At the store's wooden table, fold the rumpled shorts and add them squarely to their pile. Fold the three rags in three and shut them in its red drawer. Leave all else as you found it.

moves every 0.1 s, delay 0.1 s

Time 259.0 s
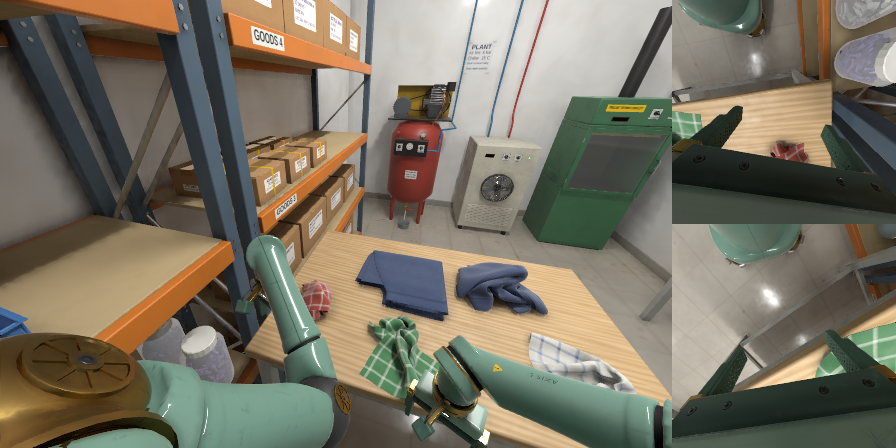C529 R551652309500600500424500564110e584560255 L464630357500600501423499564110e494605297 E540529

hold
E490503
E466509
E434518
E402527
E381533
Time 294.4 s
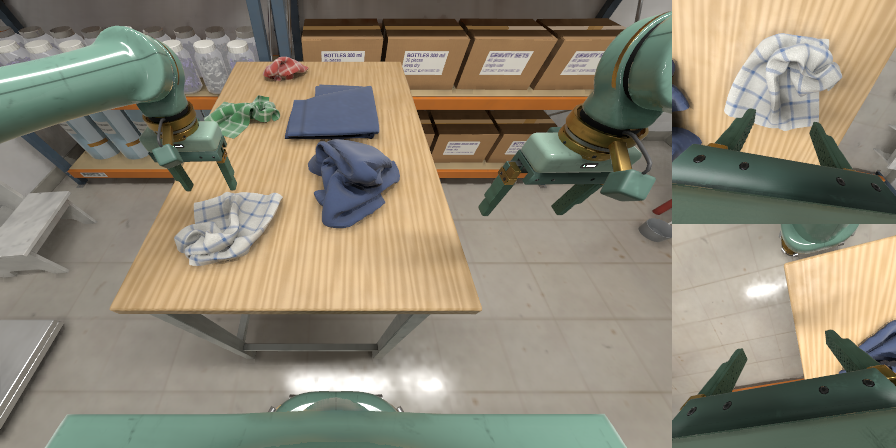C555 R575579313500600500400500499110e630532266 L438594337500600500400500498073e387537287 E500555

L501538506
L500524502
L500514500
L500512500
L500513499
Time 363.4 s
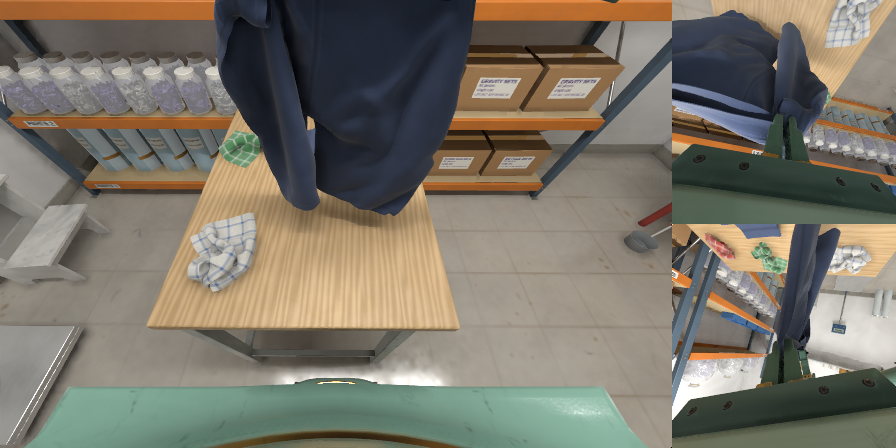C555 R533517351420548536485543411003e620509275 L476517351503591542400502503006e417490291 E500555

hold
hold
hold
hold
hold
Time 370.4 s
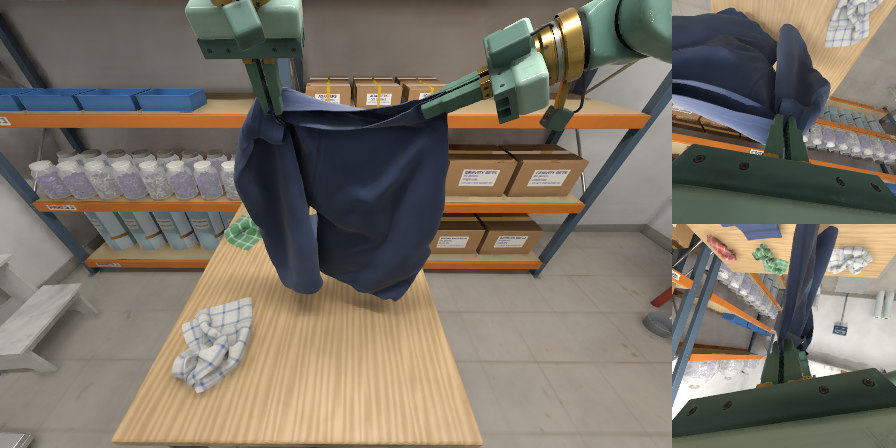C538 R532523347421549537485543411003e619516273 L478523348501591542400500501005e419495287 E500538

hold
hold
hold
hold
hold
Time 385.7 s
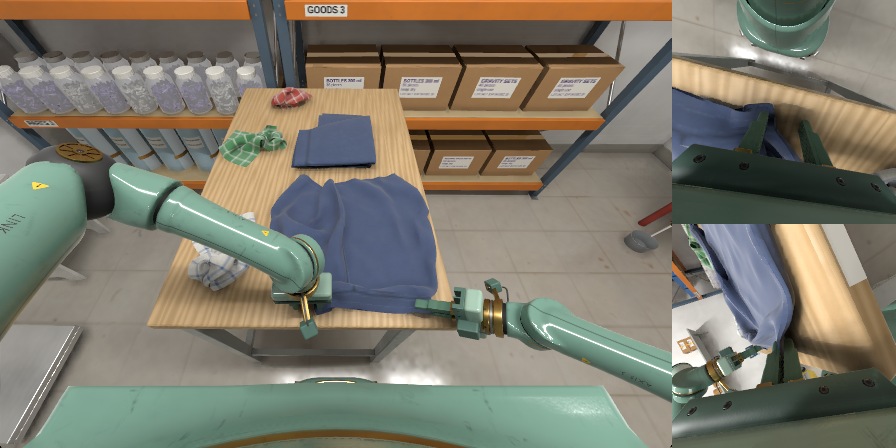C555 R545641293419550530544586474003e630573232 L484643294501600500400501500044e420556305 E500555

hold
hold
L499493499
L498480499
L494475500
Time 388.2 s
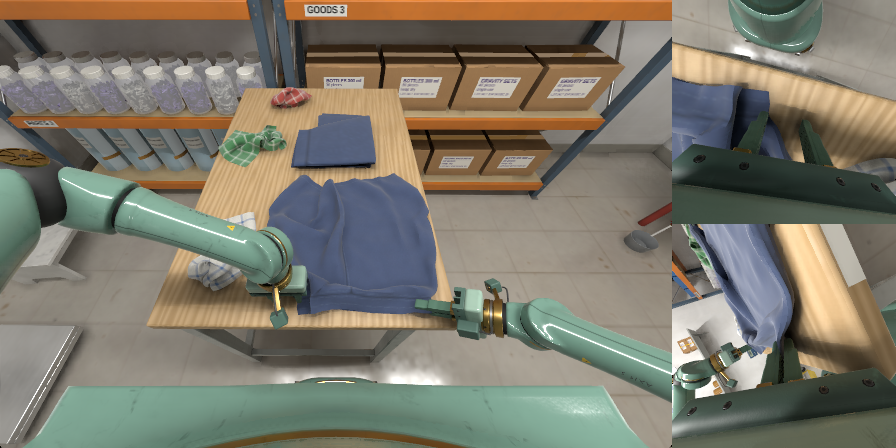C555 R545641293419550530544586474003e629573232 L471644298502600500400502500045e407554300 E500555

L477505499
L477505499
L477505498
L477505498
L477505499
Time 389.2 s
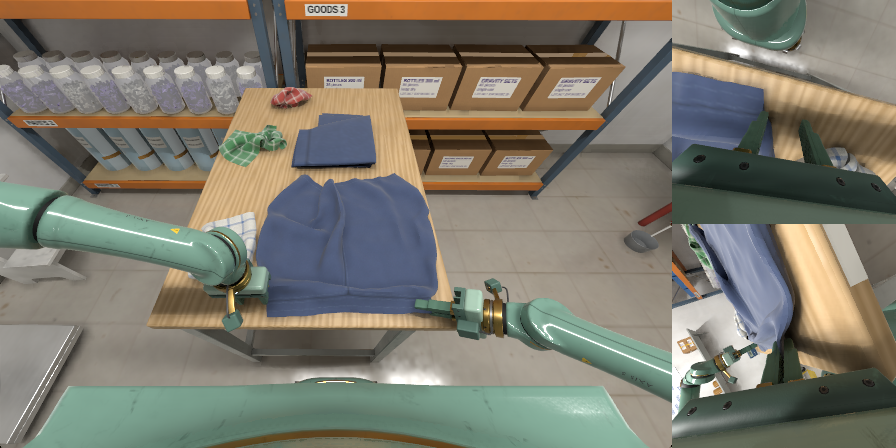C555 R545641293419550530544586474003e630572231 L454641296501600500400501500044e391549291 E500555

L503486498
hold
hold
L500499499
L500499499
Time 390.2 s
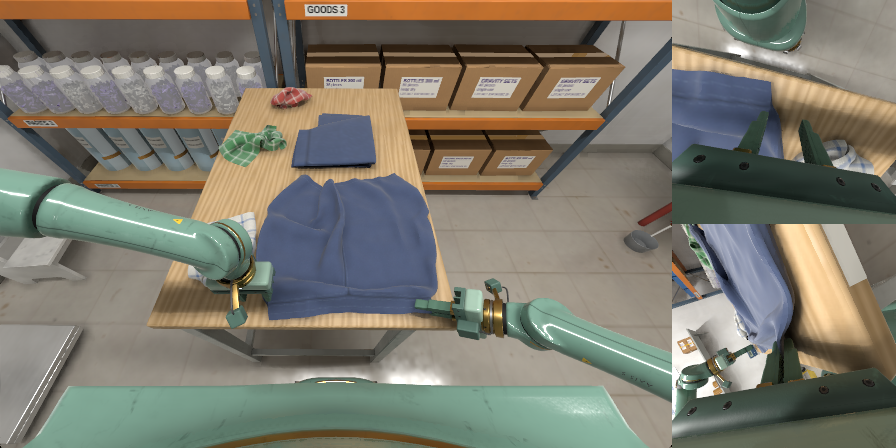C555 R545641293419550530544586474003e630572231 L457638297500600500400500500044e395549294 E500555

L504512505
L501509501
L500507500
R500500498 L500507499
R500500493500501501500 L500505493
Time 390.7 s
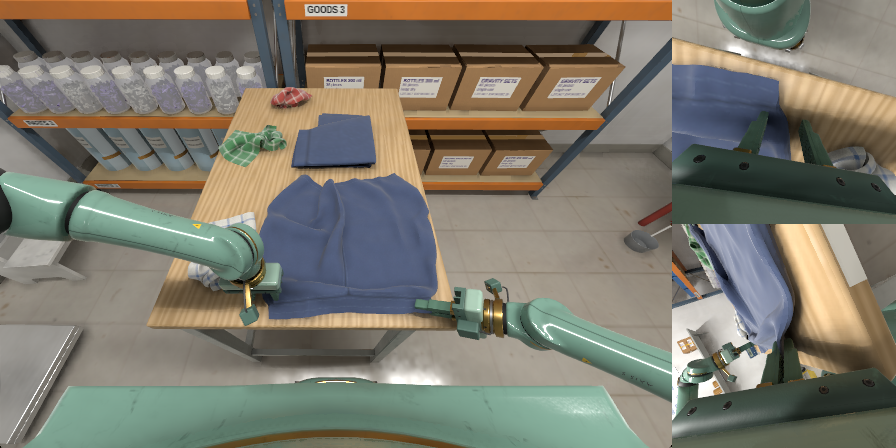C555 R545641293419550530544586474003e630573231 L459644299500600500400500500044e397552295 E500555

R500500486499503502500 L499504487
R500501483498504502500 L498504484
R499501483498504502500 L498504483
R499501483498503502500 L498504484
R500501483498503502500 L497504484
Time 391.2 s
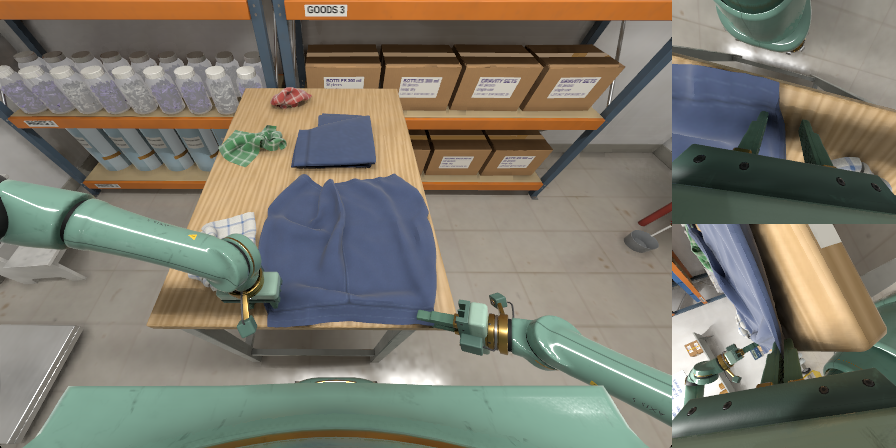C555 R545641285419548533539587469003e628574220 L459644293501600500400501500044e395554293 E500555

R500500483498504502500 L497504483
R499500484499504502500e490503472 L498504484
R500500490e492503481 L498504489
R500500496e497501494
R499500500499500500500
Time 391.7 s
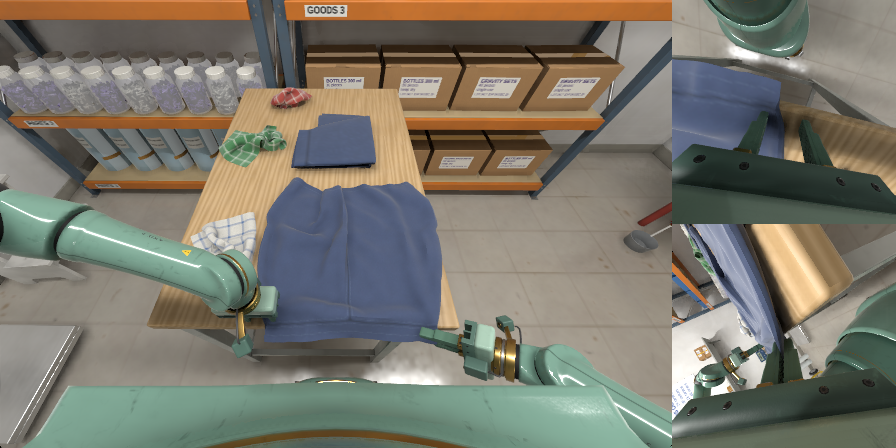C555 R545642278420547537535587465003e625575210 L459644287501600501400501500044e394555293 E500555

hold
R500500499
hold
hold
R500499500500500500515 L498495498
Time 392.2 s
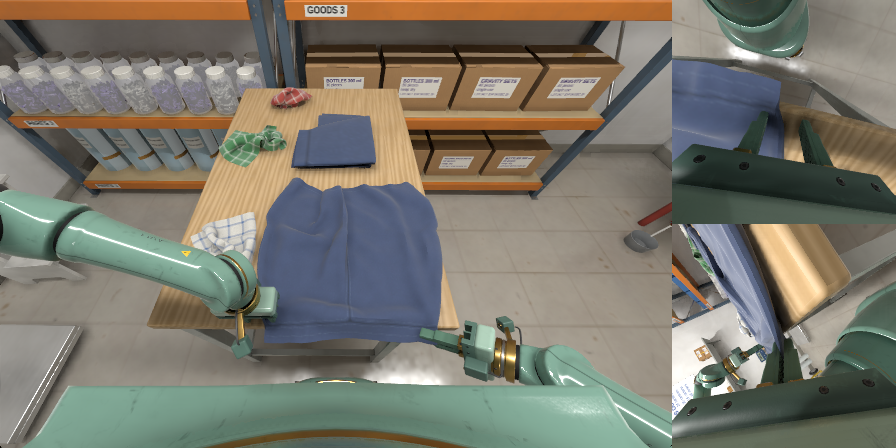C555 R545642278420547536535587465003e625575210 L459644287501600500400501500044e394555292 E500555

R500499500500500500523 L498485499
L499479501
R501500499500500500507 L499477504501501501500
R510498495e495499485 L497476518502505500500
R520496491500500500507e491497472 L494475532504509500500
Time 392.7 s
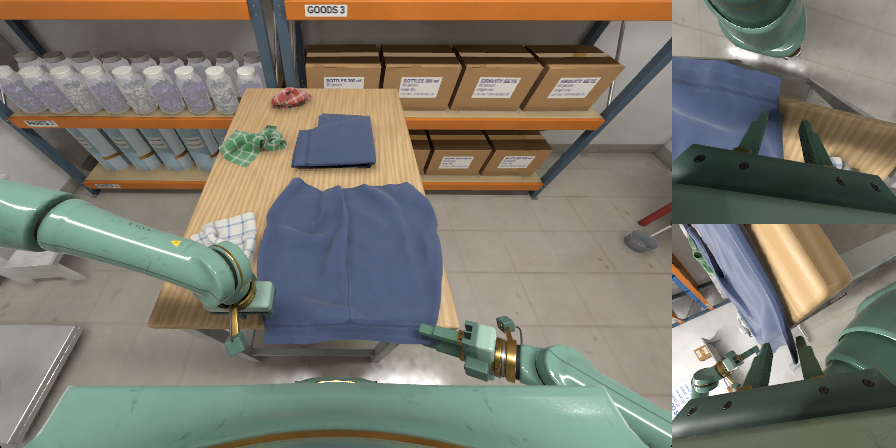C555 R546642278420547536535587465033e625575210 L458636287500600501400500501044e393550293 E500555

R524496489e490495471 L492475538505511500500
R524496491499501500500e490495475 L492476537505511499500
R519494501495506501500e493497484 L494483528504508499500
R512492513491512501500e497499493 L496492516502504500500
R509490520489514501500e500500500 L497497512501502500500
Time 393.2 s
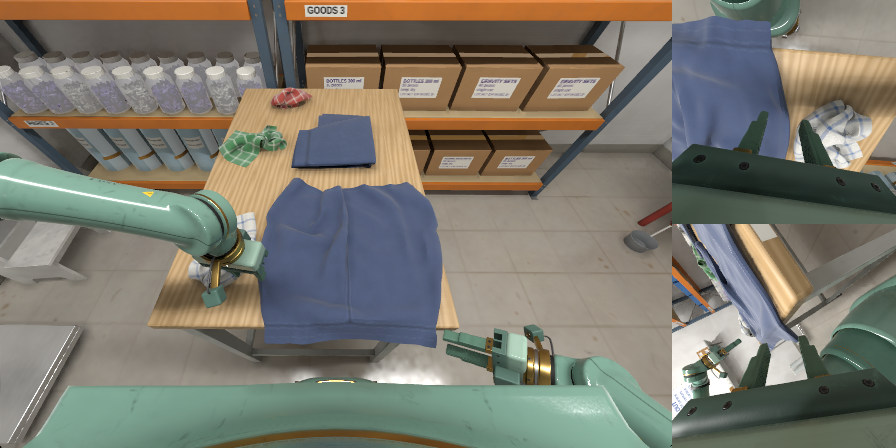C555 R557639274421548537533586460040e620572197 L454624305502600509402501519044e388539291 E500555

R509490520489514501500e506495506 L496497511501503500500
R509490519489514500500e515487514 L496496510501503500500
R509491518488514500500e520482521 L497496510501503500500
R509491519488515501500e523477528 L497497510501503500500
R509491519489515501500 L496497511501502500500
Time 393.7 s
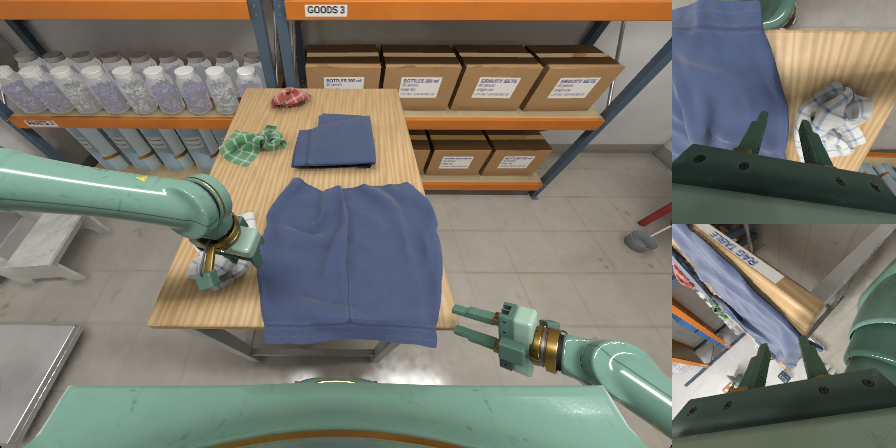C555 R562634285432557546519574436040e626567202 L453622311503599510403500524044e387537290 E500555

R508491518489514501500 L496497510501502499500
R508490518488514501503 L496496510501503499500
R509490518488515501500 L496496510501503500500
R511491518489515501500 L496496510502503500500
R510491518489515501500 L496496510
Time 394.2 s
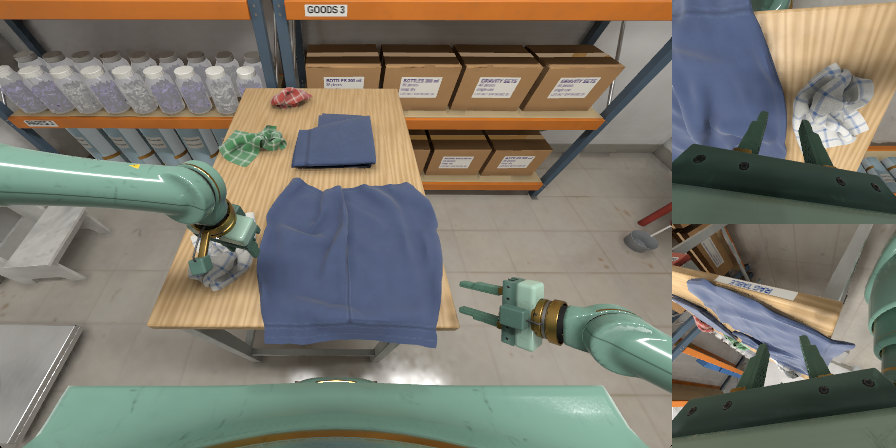C555 R567629295444566549497558419043e633560213 L451620317504599511404501529044e386536288 E500555

R509491517488515501500 L496497511501502500500
R509491517488515501500 L497497510501503500500
R510491517489514501500 L497496510501503499500
R509490517489514501500e503501520 L496496510501503499500
R509490517488514501500e504499523 L496496510501503500500e500496500
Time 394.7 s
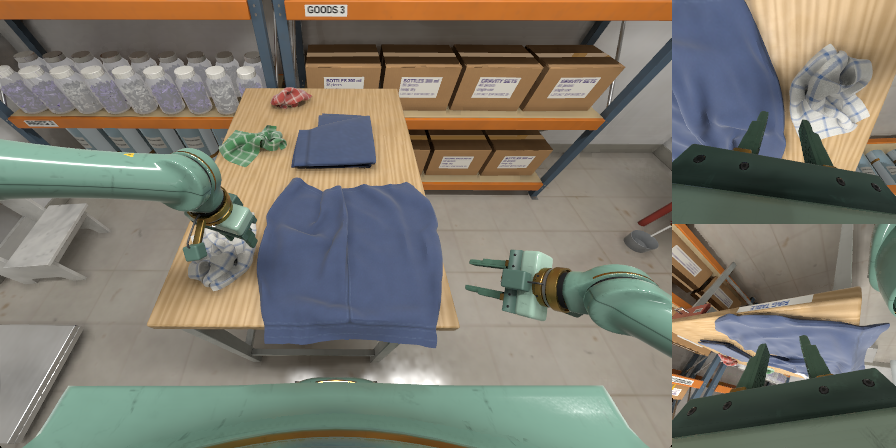C555 R572624305456576548473539412043e632564218 L449618323505599514406500534044e385536287 E500555

R509491517488514501500 L497497510501503500500e501495501
R509491517488514501503 L497497510501503500503
R509490516489514500500 L496496511501503500500
R509490516489514500500 L496496510501503499500
R508490516488514501500 L496496510501503499500
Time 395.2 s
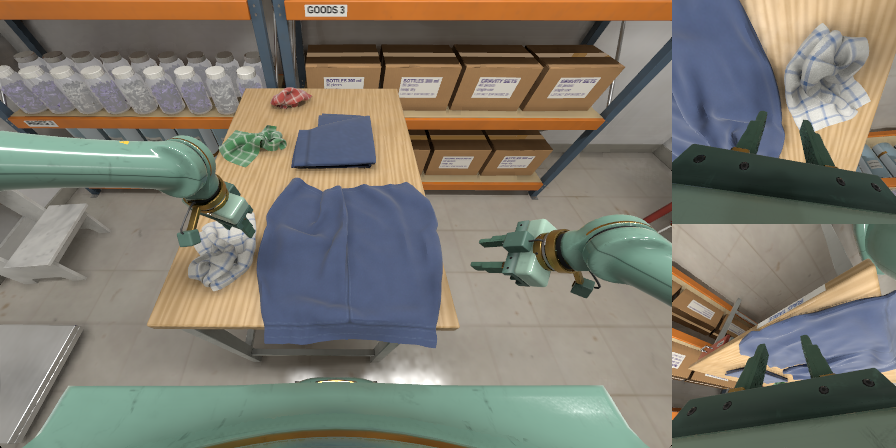C555 R578619315468586539447518417046e634563235 L446616329507599515408500540047e385535287 E500555

R507491515489513501500 L497497509501502500500
R505494509494508500500 L498498506501501500500
R501498503498503500500
hold
R500499499
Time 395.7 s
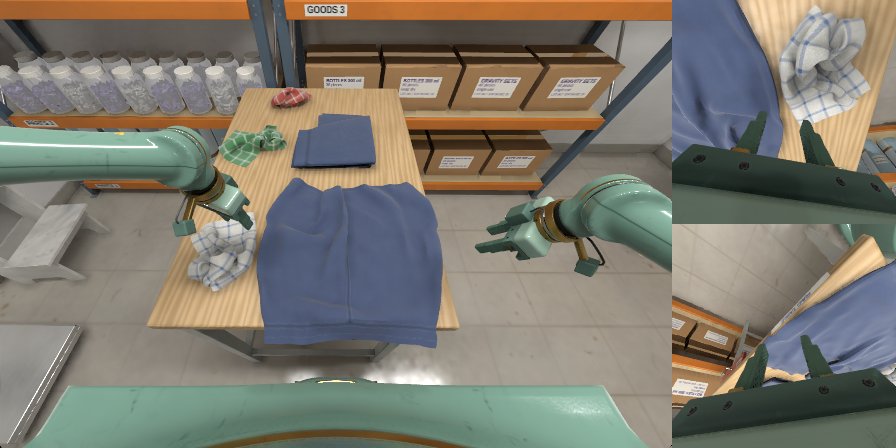C555 R580616321473591532434507425046e633565241 L445615332508598516409500542047e385534287 E500555

hold
R499499503 L501499502
R494494518500502501500 L504494515502501499500
R489489534499505501500 L508488529504502498500
R486486542499505501500 L511486536505503497500
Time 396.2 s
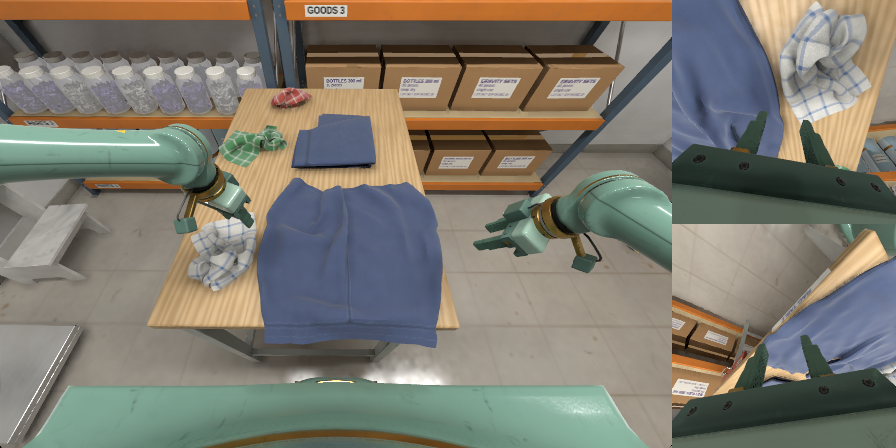C555 R579614326473591533432506427046e629570249 L447614337509598518410500543047e387534290 E500555

R486485543499505501500e476518542 L511487536505503497500
R486485542500506501500e475513541 L510486535505503497500
R486485541500506501500e475507540 L510485535506503497500
R486485542500505501500 L510486535506502497500
R486485543499505502500 L510486536506502497500
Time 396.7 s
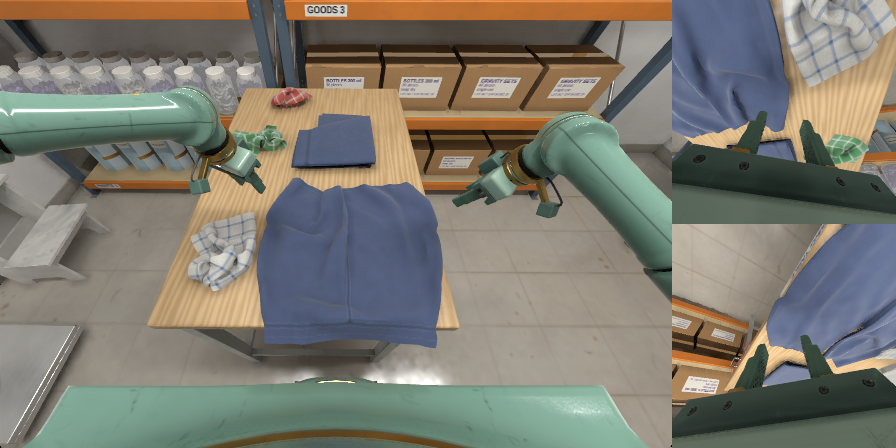C555 R572607347474591533426503433046e618575267 L452607355515596525412501548047e393534294 E500555

R486486542499506502500 L510486536505503497500
R486486541500506501500 L511486535505503497500
R487485542500506501500 L511486535506502497500
R488486539500506501500 L510487532506502498500
R492492523 L506492520
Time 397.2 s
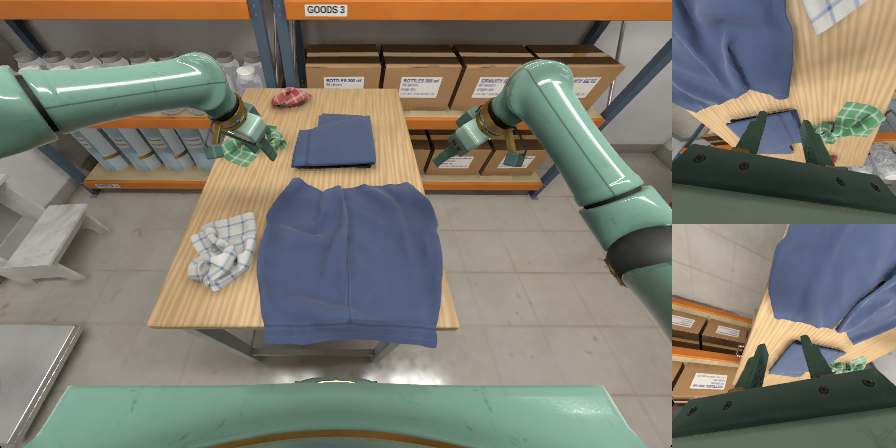C555 R564599371475591533419500441046e602571288 L458599375521592533415501552047e402536300 E500555

R498497507 L502497506502500499500
hold
hold
hold
hold
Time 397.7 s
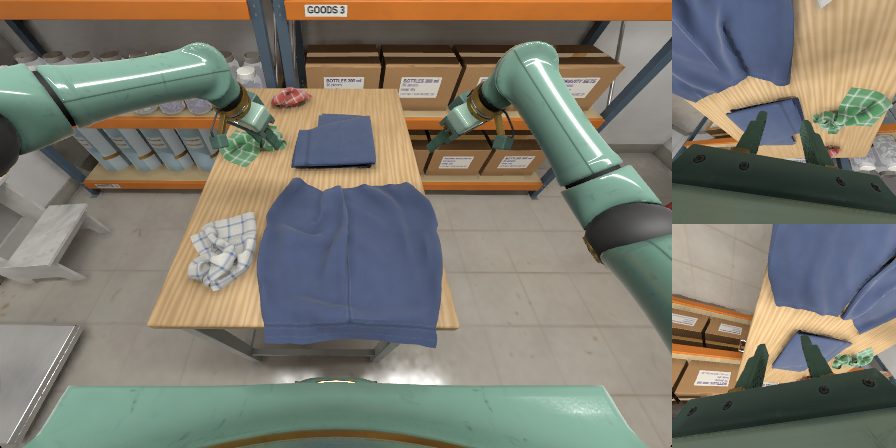C555 R562597377476591534418500443046e597568293 L459597380523590536415500553047e405536302 E500555

R500502500 L500501500
R500507500e501507501 L500506500e499512501
R500514500e504514502 L500514500e497525502
R500521500e506519502 L499523500499500500500e496533503
R500525500e506521502 L499525500e496535503
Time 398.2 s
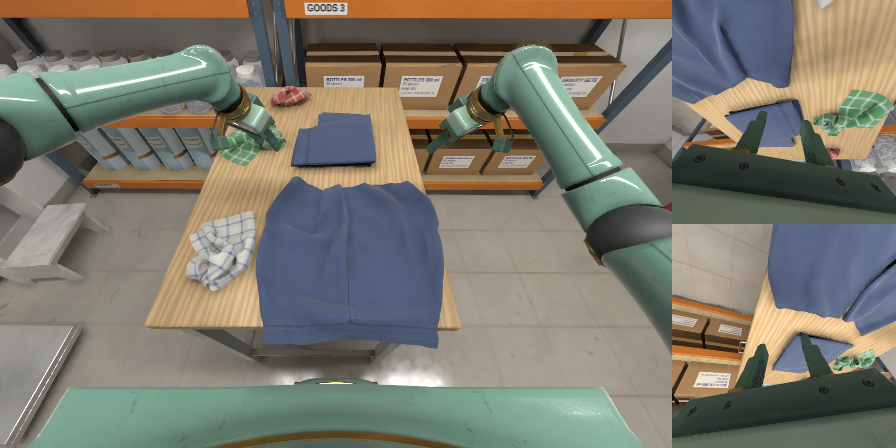C555 R562598376476591535418500443046e598569292 L459598379523591536415500553047e405539301 E500555

R500526499499500500500e506521502 L500526499e496534503
R500522499e506520503 L501523499e496530503
R500519500e506520503 L500519500500500500500e496527504
R500521500e506521502 L500520500e496528504
R500520500e507520502 L500521499e496528503
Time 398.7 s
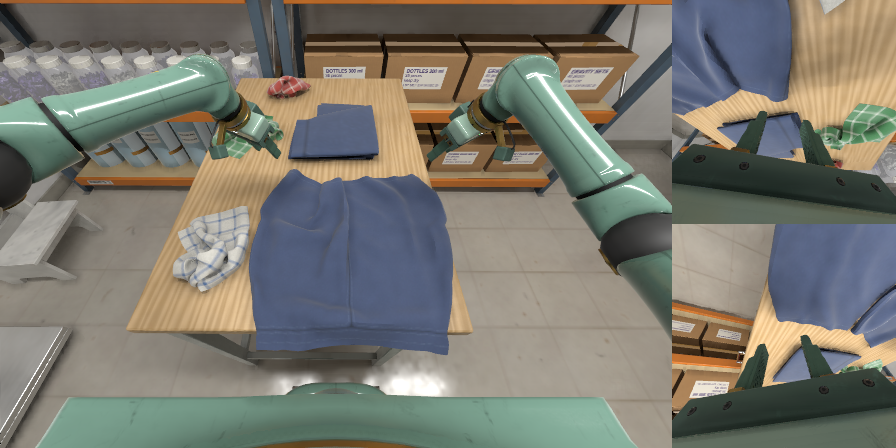C555 R562599372476591534418499443046e601569288 L459600375523591535415501553047e402545298 E500555

R500518500e507519502 L500520499e496526504
R500518499e507519502 L500519500e496526504
R500519499e508519502 L500518500e496526504
R500519499e508519503 L500518499e495527504
R500517499e509518503 L500517499e495527504
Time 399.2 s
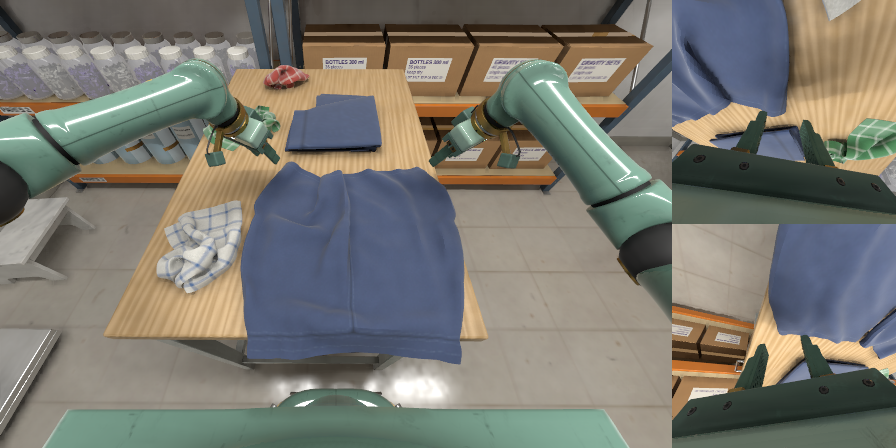C555 R562599367476591534418499443046e605568285 L459600370523591535415501553047e400548295 E500555

R500513499501500500500e509515504 L500513499e495525504
Re508507503 L500506499e497518503
L500500499e499508501
hold
hold
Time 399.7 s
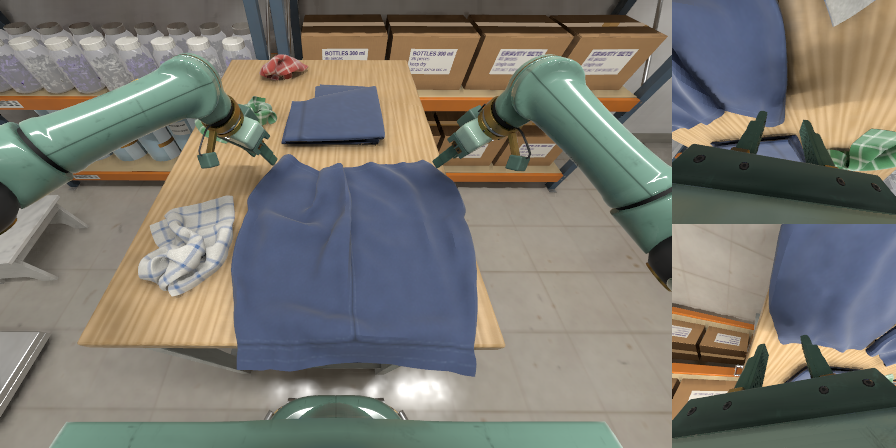C555 R562596362476591535417500444046e609565282 L459596365523591535415501553047e398550292 E500555

hold
hold
R495505508496500498500 L505505505496498503500
R490511517492500495497 L510511511492497505500
R489514522490499493500 L513513515491496506500
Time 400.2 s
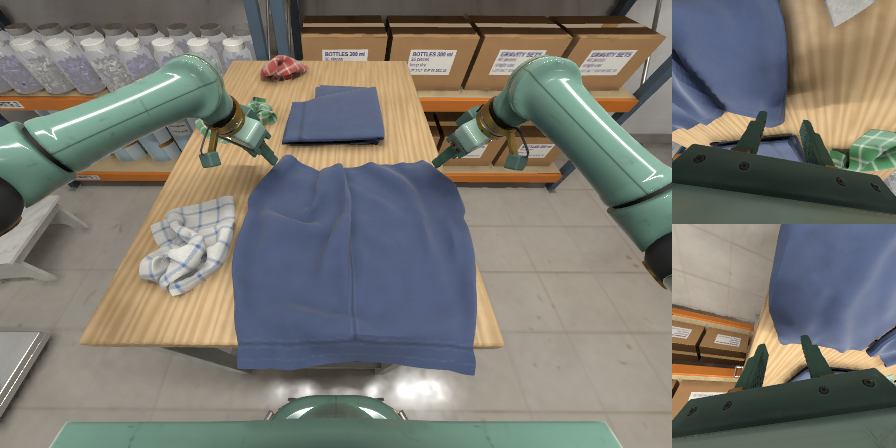C555 R561597364477592533418500443046e607565284 L460597366521592533415501552047e400550294 E500555

R490513520492500493500 L512512513491496506500
R493511511496500496500 L507510506495497504500
R498511503 L502510501
R500512500 L500511499
R500512499 L500512499
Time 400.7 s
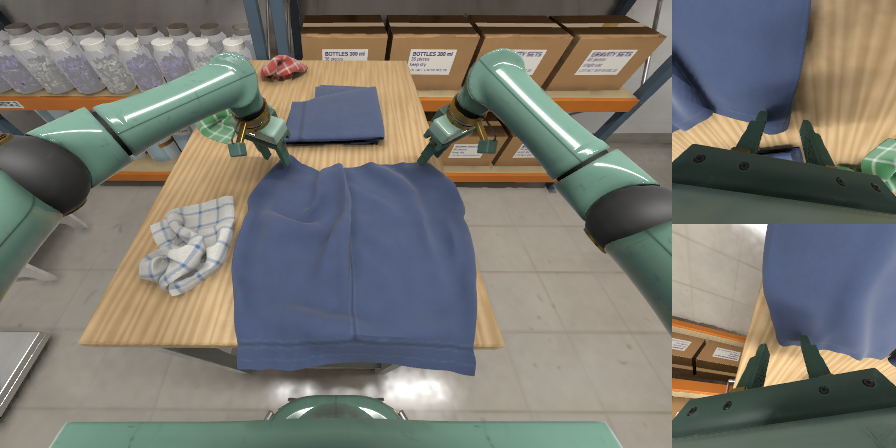C555 R557604372485597521418499443043e593562294 L464604372512597523412500547047e415550301 E500555

R500511499 L500512500
R500510500 L500511500
R500507500 L500506499
hold
hold
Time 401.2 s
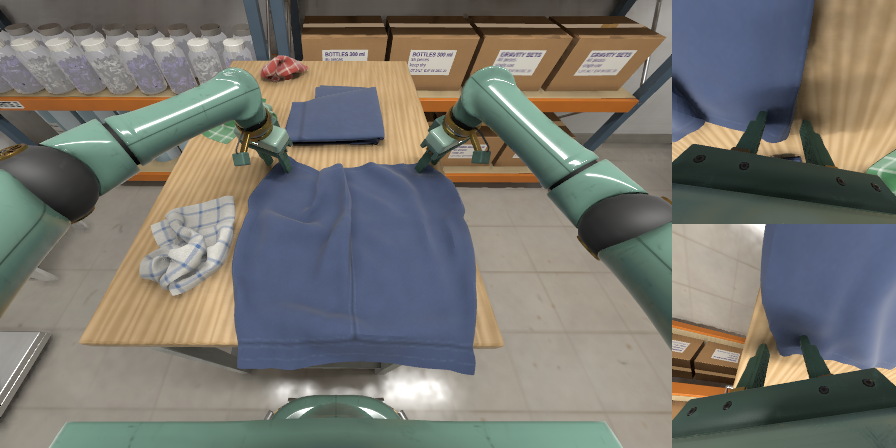C555 R557609372485596521418500443043e592565294 L465609372512596523412500547047e415553301 E500555

R500502500500500499492 L500504500500500501492
hold
R500502500
hold
R500502500500500500492 L499504500500500500490
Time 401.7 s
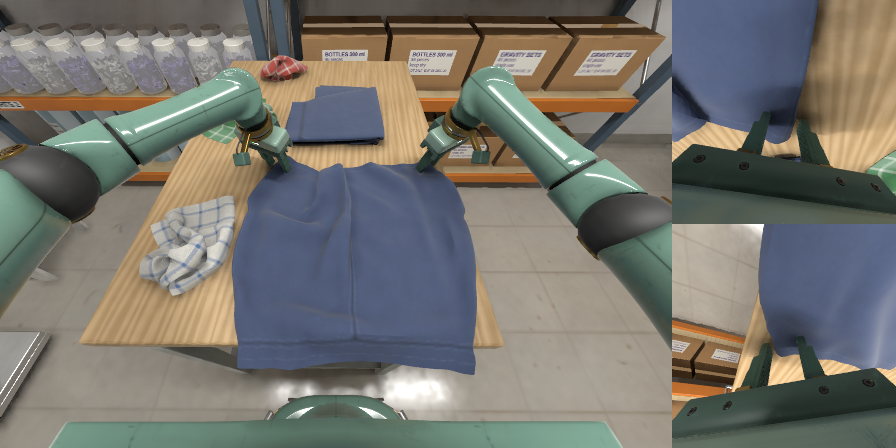C555 R557609372485597521418500443035e592565294 L465609372512596523412500547039e415553301 E500555

hold
hold
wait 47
R500502500500500500491 L499504500500500501490
hold
hold
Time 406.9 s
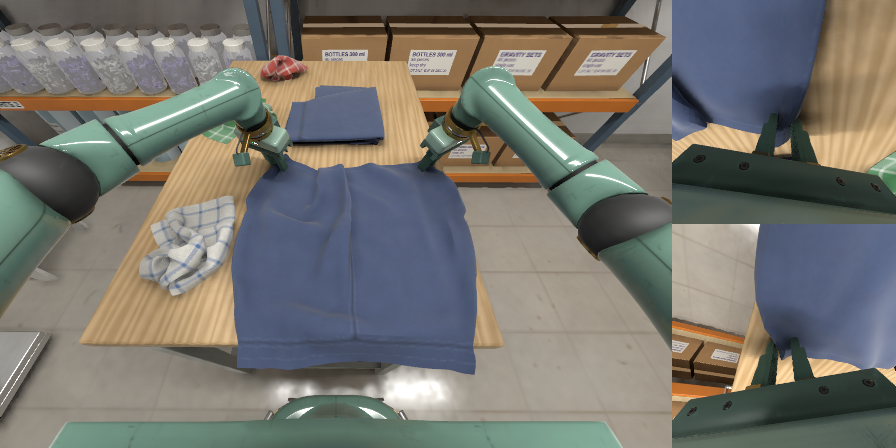C555 R557609372484596521418499443018e593565294 L465609372513596523412500547020e415553301 E500555

hold
R501501501500500499492 L498504500500500501490
hold
R500501500500500499497
hold
R500501500500500500504
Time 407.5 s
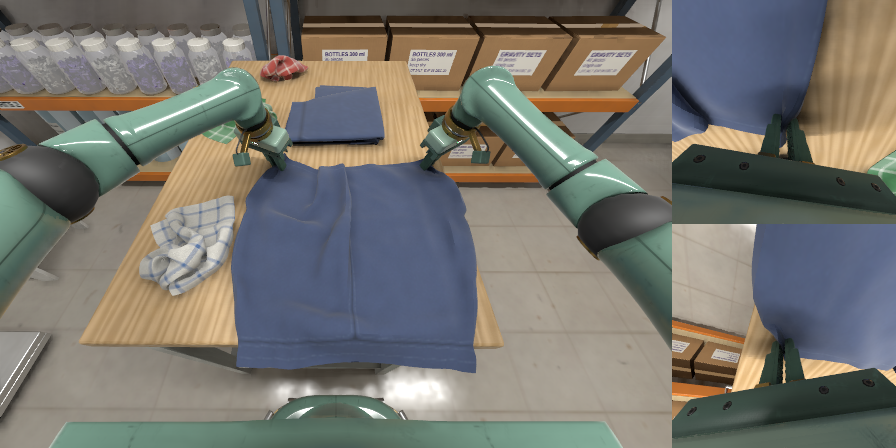C555 R557609372485597521418500443006e592565294 L465609372513596523412500547011e415553301 E500555

L499504500500500501496
L499504500500500501509
hold
hold
hold
